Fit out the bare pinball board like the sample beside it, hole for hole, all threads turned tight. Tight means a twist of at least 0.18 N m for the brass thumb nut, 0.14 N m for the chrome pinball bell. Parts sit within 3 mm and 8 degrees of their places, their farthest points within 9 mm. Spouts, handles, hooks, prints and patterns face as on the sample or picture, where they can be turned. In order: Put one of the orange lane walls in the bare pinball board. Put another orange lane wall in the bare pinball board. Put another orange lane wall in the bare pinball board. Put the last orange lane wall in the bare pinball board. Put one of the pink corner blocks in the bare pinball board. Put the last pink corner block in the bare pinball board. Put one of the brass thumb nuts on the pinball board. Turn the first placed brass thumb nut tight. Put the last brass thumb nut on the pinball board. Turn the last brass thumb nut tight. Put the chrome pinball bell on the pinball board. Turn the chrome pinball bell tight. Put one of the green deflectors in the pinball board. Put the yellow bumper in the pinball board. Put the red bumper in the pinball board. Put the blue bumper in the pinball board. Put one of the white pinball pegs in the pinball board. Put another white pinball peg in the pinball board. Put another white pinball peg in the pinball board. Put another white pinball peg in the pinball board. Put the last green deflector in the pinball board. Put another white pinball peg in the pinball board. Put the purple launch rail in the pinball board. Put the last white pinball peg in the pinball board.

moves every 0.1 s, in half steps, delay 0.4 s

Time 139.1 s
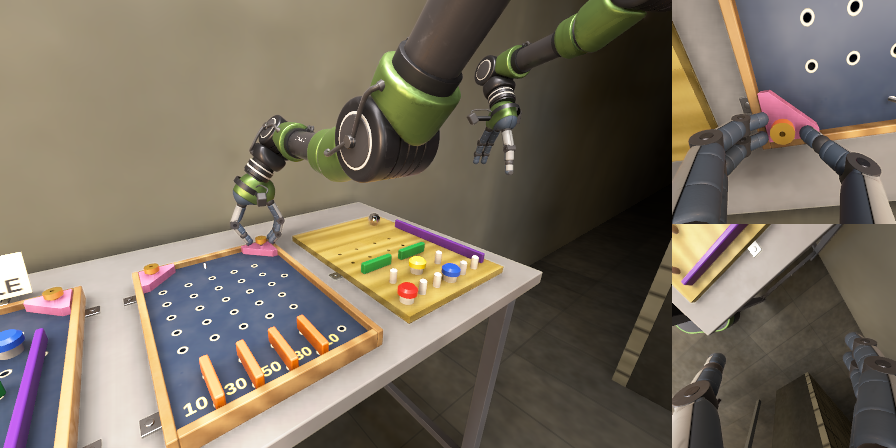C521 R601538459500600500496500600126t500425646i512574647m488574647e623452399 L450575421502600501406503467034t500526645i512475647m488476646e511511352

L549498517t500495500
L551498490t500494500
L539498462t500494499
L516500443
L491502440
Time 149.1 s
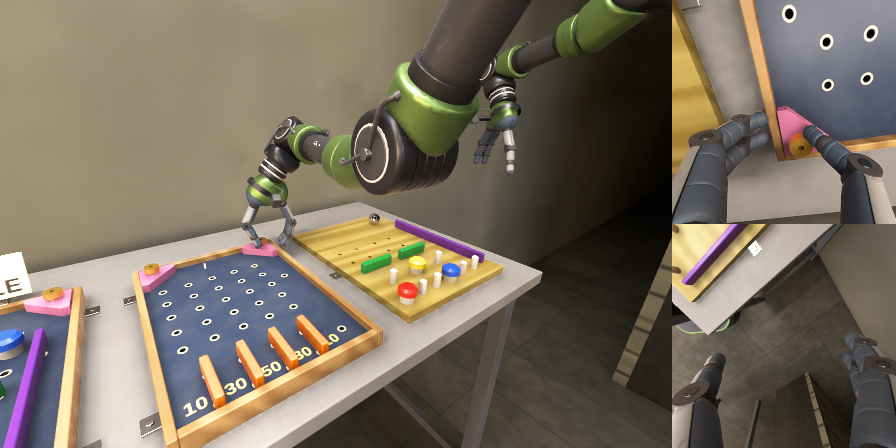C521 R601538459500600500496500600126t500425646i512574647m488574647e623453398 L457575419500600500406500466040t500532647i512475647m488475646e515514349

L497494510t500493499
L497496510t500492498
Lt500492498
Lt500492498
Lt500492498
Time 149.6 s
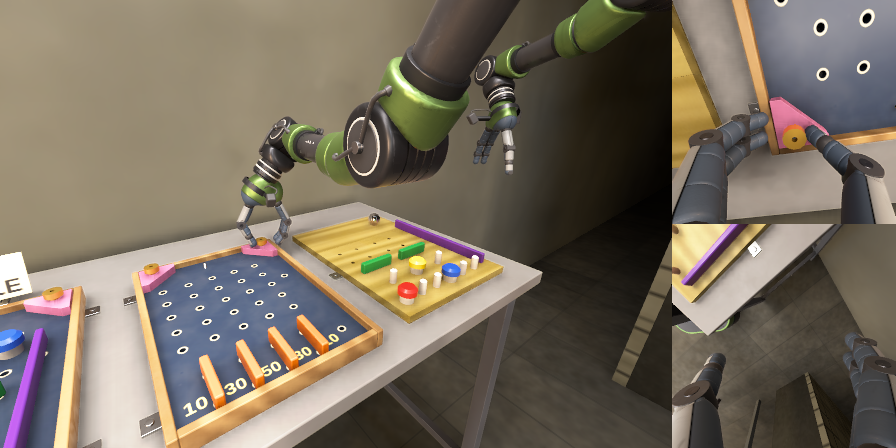C521 R600538459500600500496500600126t500425646i512574647m488574647e623452399 L454576421500600500406500466040t500532646i512475647m488475646e513513351

L507496500t500491498
hold
L504496501t500490498
L495496497
L487496494t500490498
L489496495t500491498
L494496498
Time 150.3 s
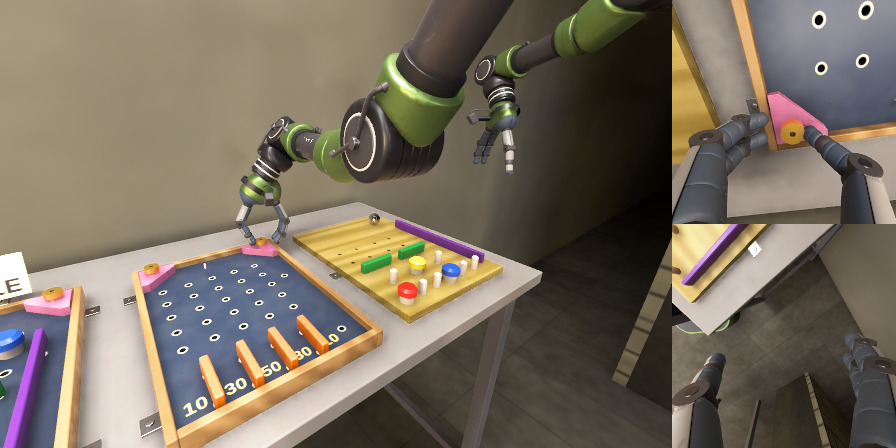C521 R600538459500600500496500600126t500425646i512574647m488574647e623452399 L453576422500600500406500466037t500529646i512475647m488475646e512512353

hold
Lt500498500
Lt500499500
Lt500501500
Lt500502500
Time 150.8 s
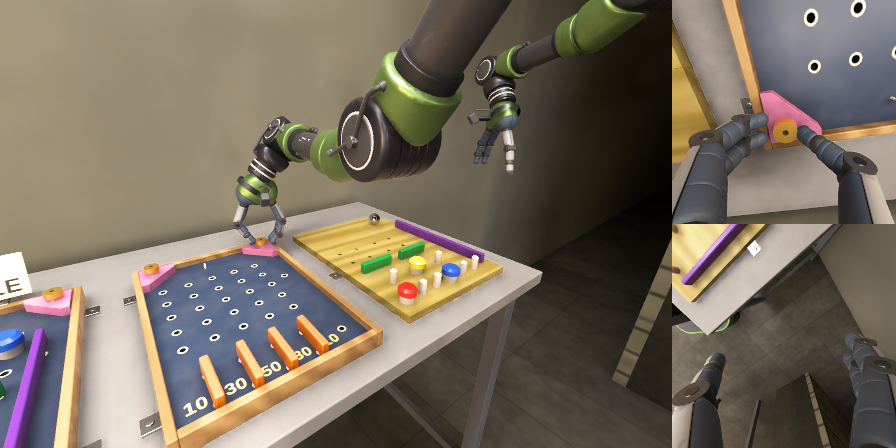C521 R601538459500600500496500600126t500425646i512574647m488574647e623452399 L451576422500600500406500466029t500522645i512475647m488475646e511511353

Lt500502500
L502496497t500503501
L502494497t500503501
Lt500503501
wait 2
L500498497t500495500i500505500m500504501
L500500497
L501500496t500494500i500505500m500504500
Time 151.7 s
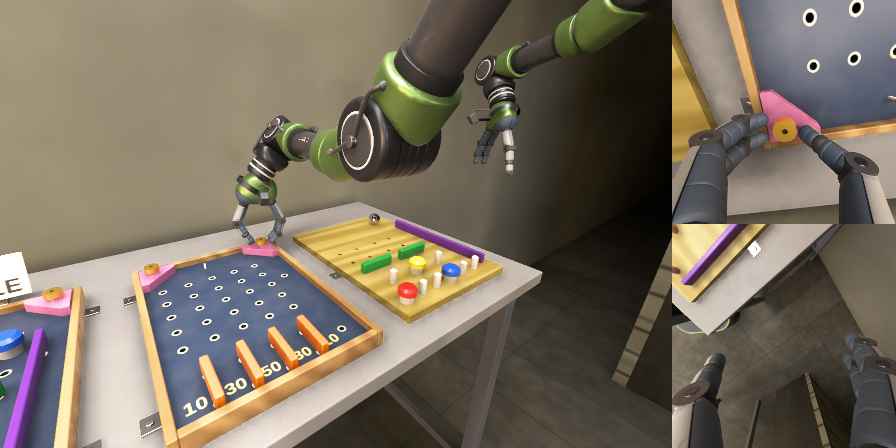C521 R601538459500600500496500600126t500425646i512574647m488574647e623452399 L451575422500600500406500466033t500525646i512475647m488475646e511511353

Lt500494500i500505500m500506500
Lt500495500i500505500m500506500
Lt500499500i500505500
Li500505500m500506500
Lt500493497i500504498m500505498
Lt500480492i500512495m500513495
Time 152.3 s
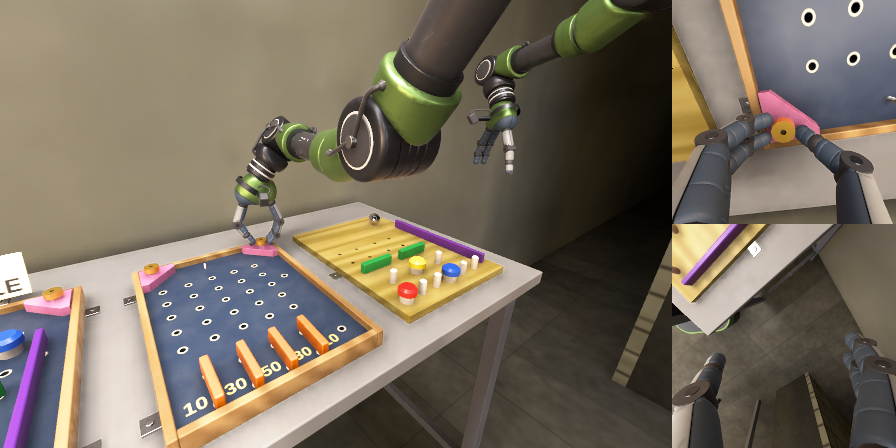C521 R601538459500600500496500600126t500425646i512574647m488574647e623452399 L451575421500600500406500466023t500520646i512480647m488480647e511511352

Lt500470484i500520491m500520490
Lt500468482i500522490m500523489
L504496498500502500500t500469483
L504496498500514500500t500471484
L504496498500528500500
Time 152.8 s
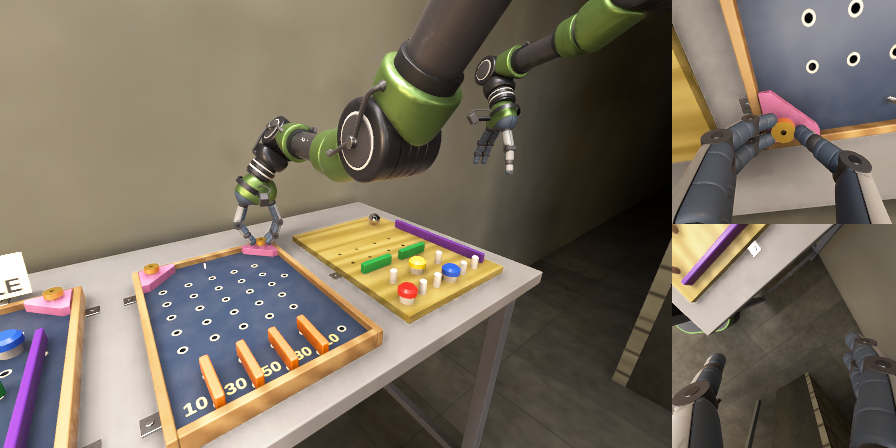C521 R601538459500600500496500600126t500425646i512574647m488574647e623452399 L451576421500600500406500466017t500518645i512485646m488484647e511511352

L504496498500538500500m500523489
L504496498502542501500
L504496498502544501500
L504496498502544501500
L504496498499544502500
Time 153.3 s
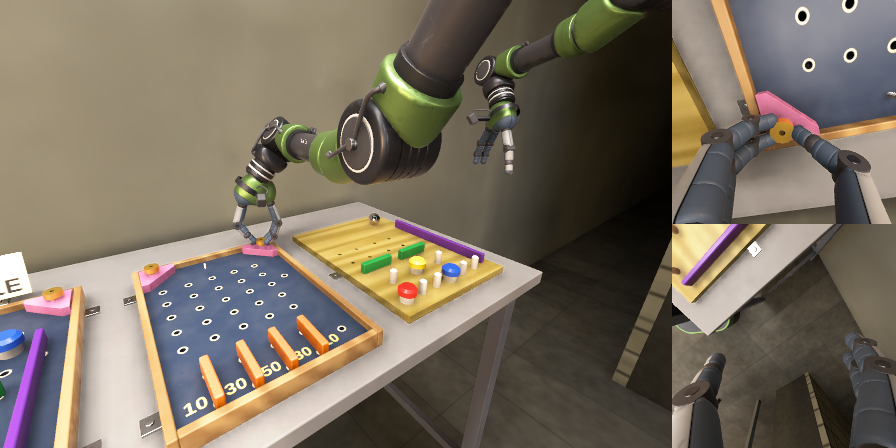C521 R600538459500600500496500600126t500425646i512574647m488574647e623452399 L450576421501600500404501473014t500516644i512485646m488485646e511512351

L504496498499542502500
L504496498499534502500
L504496498502526501500
L504496498502520501500
L504496498502516501500
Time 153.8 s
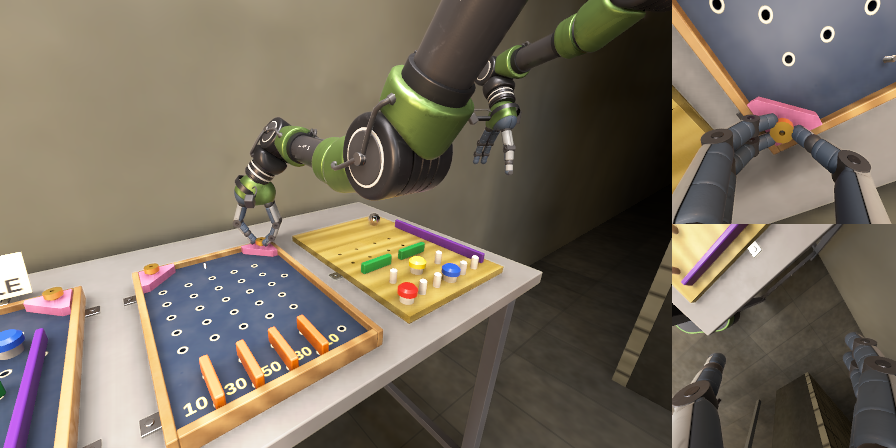C521 R600538459500600500496500600126t500425646i512574647m488574647e623452399 L450576422501600500400501505014t500516644i512485646m488485646e513516346

L504496498500516500500
L504496498500516500500
L504496498500516500500
L504496498500516500500
L504496498502516501500
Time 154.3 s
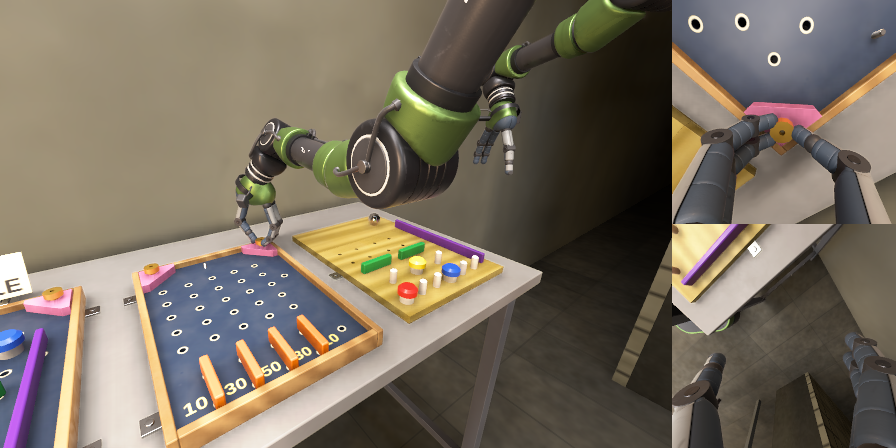C521 R600538459500600500496500600126t500425646i512574647m488574647e623452399 L450576422500600500403500524014t500516644i512485646m488485646e514517344

L504496498502516501500
L504496498500516500500
L502496497500500500500
hold
hold
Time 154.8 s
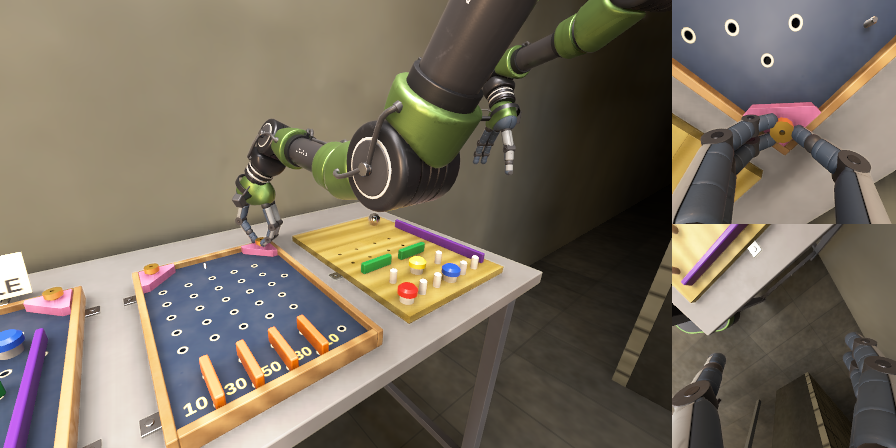C521 R600538459500600500496500600126t500425646i512574647m488574647e623452399 L450576422501600500406500534014t500516644i512485646m488485646e514518343

hold
hold
Lt500474487i500520491m500521491
L504494498t500488495i500510496m500510496
Lt500501500i500499500m500499500
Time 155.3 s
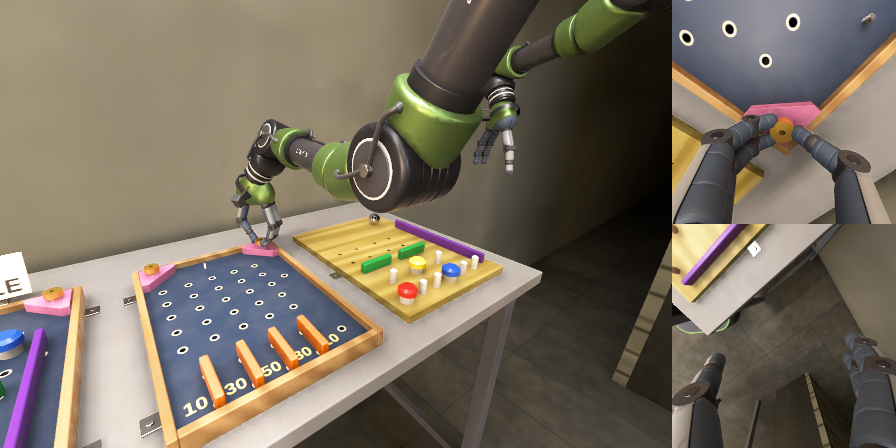C521 R601538459500600500496500600126t500425646i512574647m488574647e623452399 L450576422501600500406500535014t500516644i512485646m488485646e514518343

Lt500502500i500498500m500498500
Lt500502500i500497500m500497500
Lt500503500i500497500m500496500
L501496498t500506500i500493500m500492500
Lt500508500m500492500
L501494498t500508500i500493500m500492500
L501486498i500494500m500494500
L504472498i500495500
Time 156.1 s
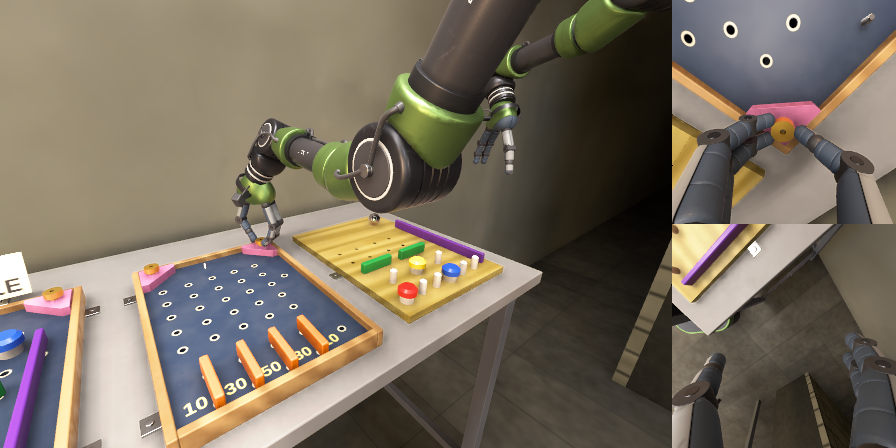C521 R601538459500600500496500600126t500425646i512574647m488574647e623452399 L450575422500600500406500535021t500520645i512482646m488482646e514518342

L507458500
L523454509500502500500
L544466524500506500500
L572482541500510500500
L596492555500512500500
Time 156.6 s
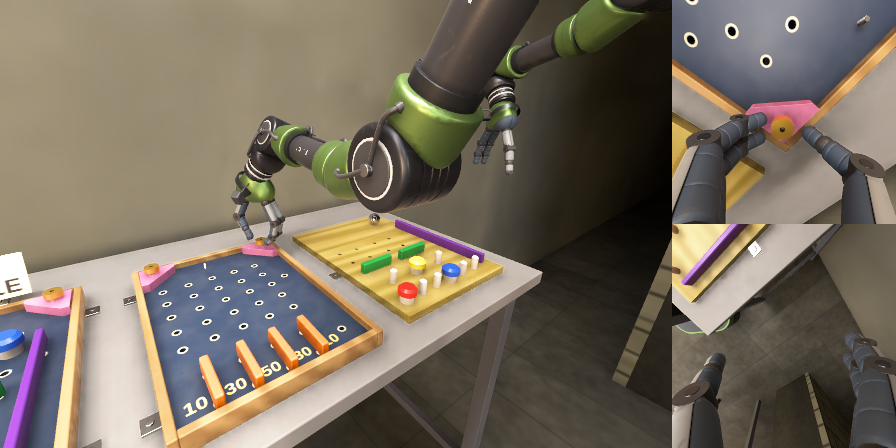C521 R601538459500600500496500600126t500425646i512574647m488574647e623453399 L450573422500600500406500535040t500529645i512473646m488472647e514518342

L610496563500514500500
L617498566500516500500
L619498567500516500500
L619498567500516500500
L619498567500516500500
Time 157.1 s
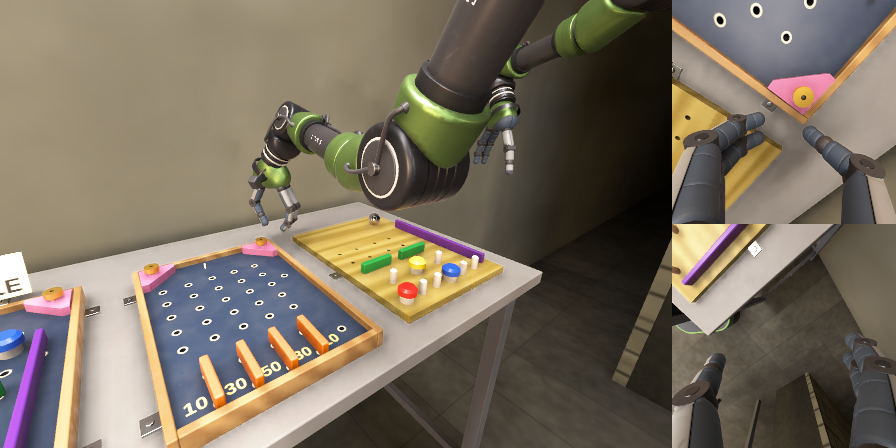C521 R601538459500600500496500600126t500425646i512574647m488574647e623453399 L461567428500600500408500540041t500529645i512471646m488471647e518518345

L619498567500516500500
L619496567502516501500
L619498567502516501500
L619498567501516498500
L615498566501514498500
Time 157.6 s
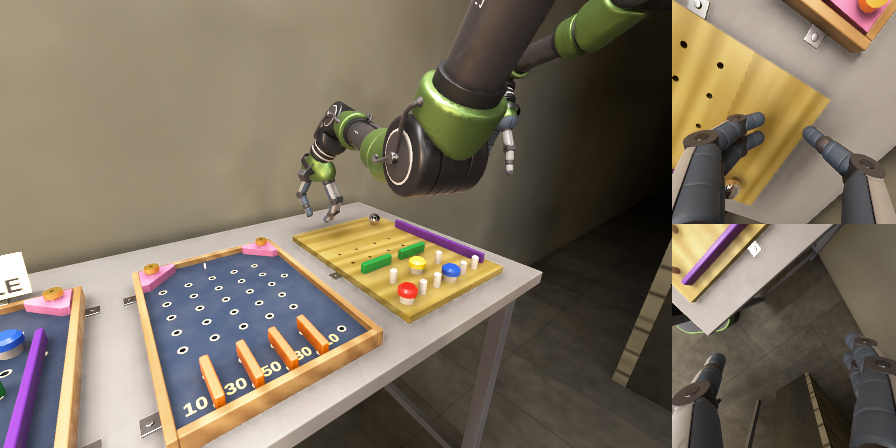C521 R601538459500600500496500600126t500425646i512574647m488574647e623452399 L487568444500600500414500551041t500529645i512471646m488471647e526516351

L600498556501514498500
L578502543500510500500
L550508526500506500500
L526514511
L510516503
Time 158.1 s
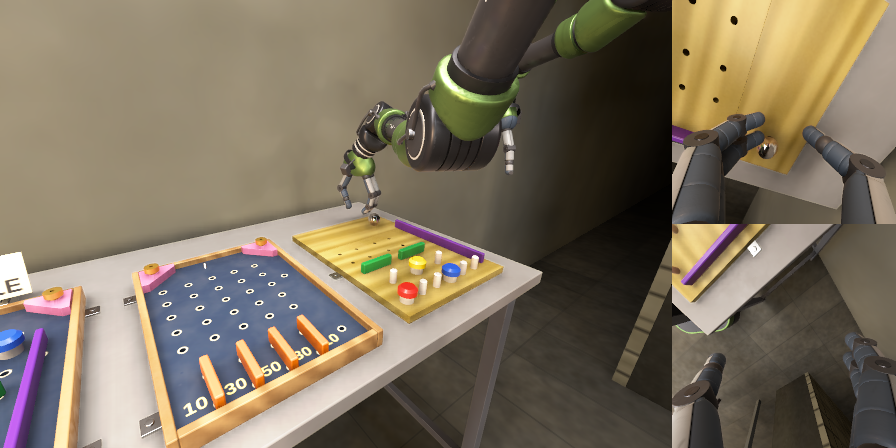C521 R601538459500600500496500600126t500425646i512574647m488574647e623452399 L511568458500600500420500560041t500529645i512471646m488471647e534510362

hold
hold
hold
hold
hold
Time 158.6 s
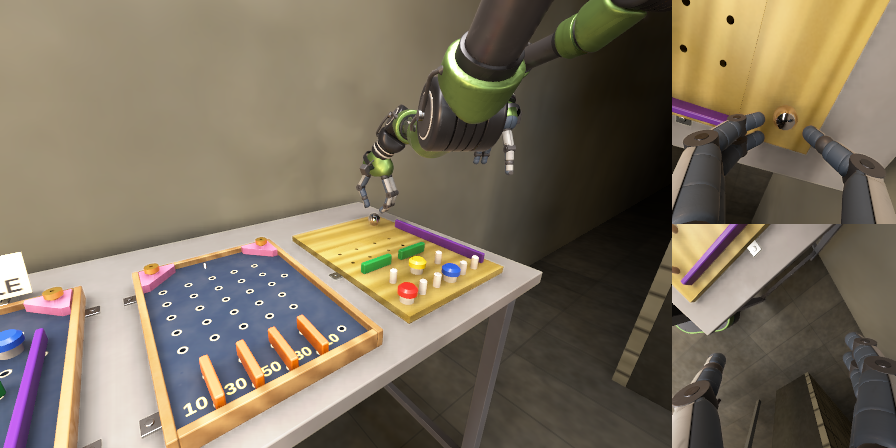C521 R601538459500600500496500600126t500425646i512574647m488574647e623452399 L524570467500600500424500565041t500529645i512471646m488471647e539505368

L500498497
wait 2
L498508499
L496520499
L496532499
L497536500
L500530500
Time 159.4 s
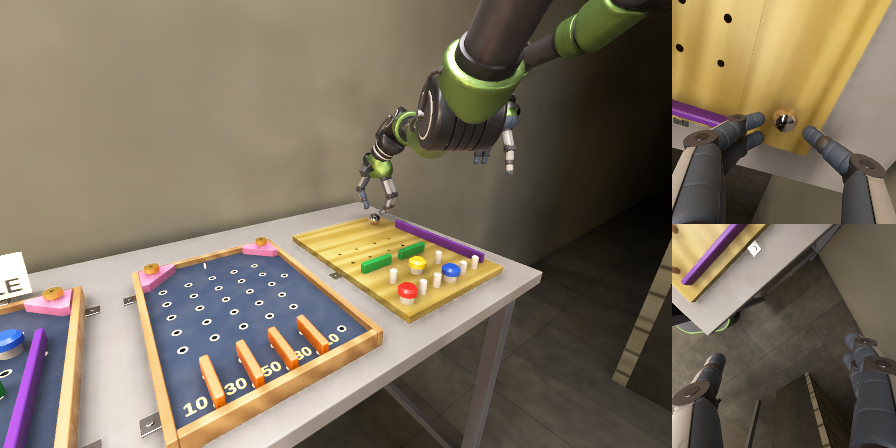C521 R601538459500600500496500600126t500425646i512574647m488574647e623452399 L524571467500600500424500565041t500529645i512471646m488471647e538505368

L501520498
hold
hold
hold
L501500496t500497500i500504500m500504500
